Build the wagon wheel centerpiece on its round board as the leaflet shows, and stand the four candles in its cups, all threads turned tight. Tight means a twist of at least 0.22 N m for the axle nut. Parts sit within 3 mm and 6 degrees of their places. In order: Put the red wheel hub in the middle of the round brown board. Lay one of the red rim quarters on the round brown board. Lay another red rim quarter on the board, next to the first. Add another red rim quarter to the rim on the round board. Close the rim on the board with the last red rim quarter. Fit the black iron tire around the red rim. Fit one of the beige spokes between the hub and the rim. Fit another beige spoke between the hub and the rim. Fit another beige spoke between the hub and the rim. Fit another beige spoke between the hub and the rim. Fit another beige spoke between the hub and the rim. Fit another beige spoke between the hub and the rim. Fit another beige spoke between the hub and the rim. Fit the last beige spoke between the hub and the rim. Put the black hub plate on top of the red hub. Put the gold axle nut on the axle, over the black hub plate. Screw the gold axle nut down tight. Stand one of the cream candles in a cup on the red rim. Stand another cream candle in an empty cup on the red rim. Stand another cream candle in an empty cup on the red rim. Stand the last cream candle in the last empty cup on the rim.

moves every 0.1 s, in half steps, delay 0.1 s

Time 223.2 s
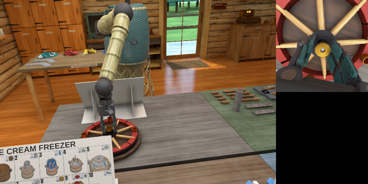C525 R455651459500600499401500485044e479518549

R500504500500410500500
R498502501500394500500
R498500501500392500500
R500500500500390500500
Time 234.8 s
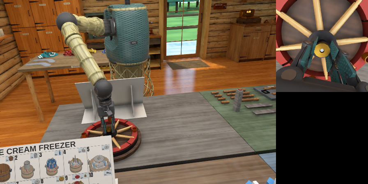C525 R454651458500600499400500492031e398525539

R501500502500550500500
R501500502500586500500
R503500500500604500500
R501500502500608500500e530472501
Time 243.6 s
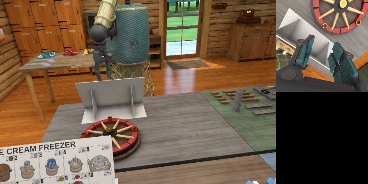C525 R449594501500600499413500451046e476457587

R479504624502490499500e464444566
R483542621503490500500e470466537
R487576608503490500500e466488500
R485594592503490500500e459504470
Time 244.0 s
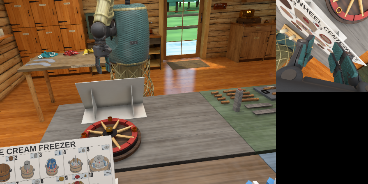C525 R444595531501600499417500444046e465443601

R484606588503490500500
R486606584500488500500
R488606585500490500500
R488604583500492500500
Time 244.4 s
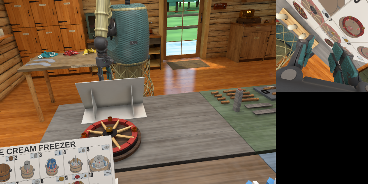C525 R441615547501600499422500438046e453446590

R487600578501494502500
R489592567500496500500
R495572548
R495552528
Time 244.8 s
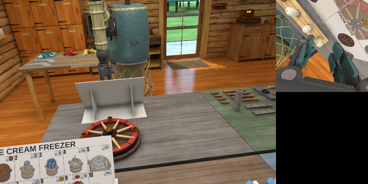C525 R438637564500600499425500434046e436460570

R498526511
R501508504
hold
R501502502
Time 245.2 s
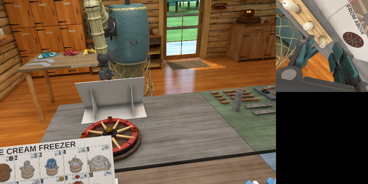C525 R438644567500600499425500434046e429467564

R500504500500500500488
R500516500
R501528502
R502534499
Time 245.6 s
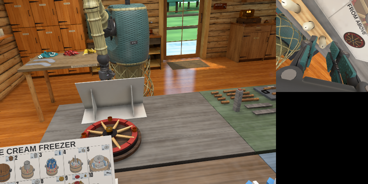C525 R438646568500600499425500434034e429468563

R500536497
R500538500500498500500
R498536501
R500532500
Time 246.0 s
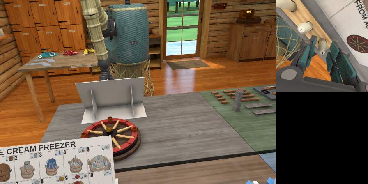C525 R438654567500600499425500434034e426477556

R502528499
R501518502
hold
hold
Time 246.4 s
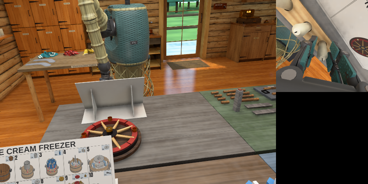C525 R438658567500600499425500434034e424483552

hold
R500502500500500500480
R500500500
hold
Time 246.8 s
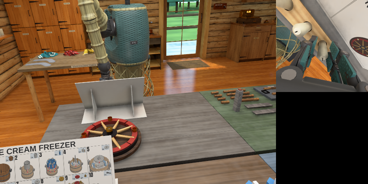C525 R438658567500600499425500434033e424483552

R500498500
hold
R502496499
R503476500
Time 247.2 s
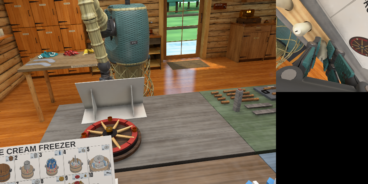C525 R438657567500600499425500434018e424482553

R502450499
R504424482
R507404463
R511394443
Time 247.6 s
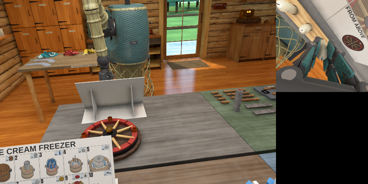C525 R438644564501600499425500434018e428471561

R511392430
R513388422e601422609
R511390423
R511390423
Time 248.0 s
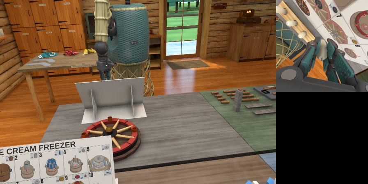C525 R441623551501600499425500433018e449450584

R513390422
R511394420
R512398415
R515410401e524498520
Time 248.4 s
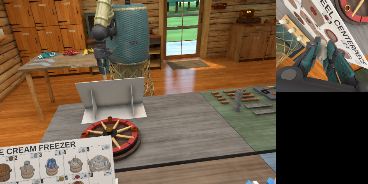C525 R443595532500600499425500433018e463442601

R517432387
R517468374
R519502366
R518536368
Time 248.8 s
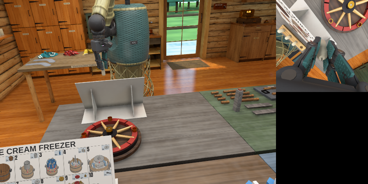C525 R447582508500600500425500433018e468445598

R517560377
R517576384
R518582388
R518586388
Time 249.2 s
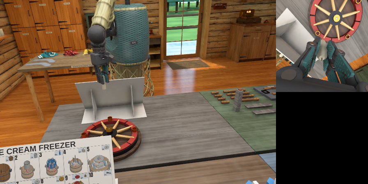C525 R451594481500600501425501433018e468462577

R515588388
R515588388
R515588388
R516588389
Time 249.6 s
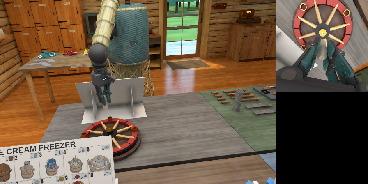C525 R454612457500600501425501433018e467486558

R515588391
R513584399
R512582407
R508574430
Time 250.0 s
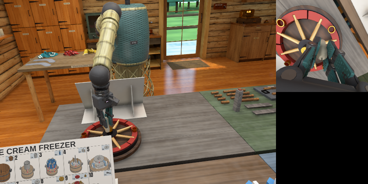C525 R458629434500600501425500433018e462516543

R506566456
R502544479
R500526493
hold
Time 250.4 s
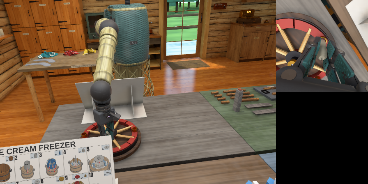C525 R459639425500600500425500433018e457538538

R498508501
hold
hold
hold
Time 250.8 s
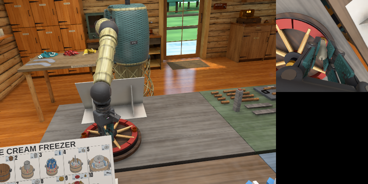C525 R459641425500600499425500433018e456539537

hold
R500504500
R498508501502500499500
R498512501
R500512500
R503512500
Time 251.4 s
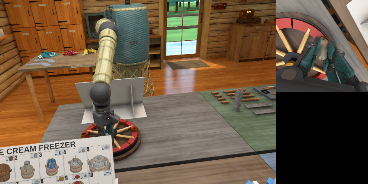C525 R458642425501600500425501434018e456541537

R503512500
R501512502
R500512503
R500512500
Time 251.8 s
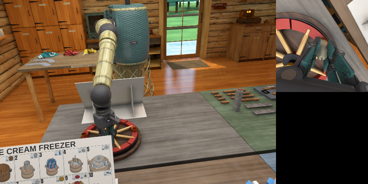C525 R459644425501600500425501433018e455543537

R502512499
R502510499
R502506499
hold
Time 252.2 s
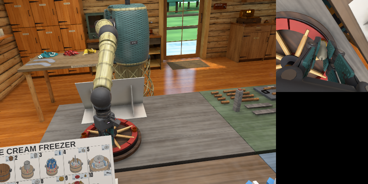C525 R459647425501600500425501433018e455545537

R500502500
hold
R500502500500500500516
hold
hold
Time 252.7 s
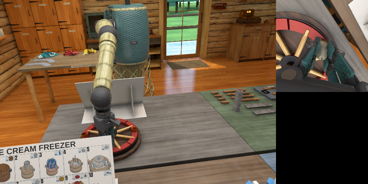C525 R459647425501600500425501433018e455546537

R500500500
R501496502
R501480502
R501458502
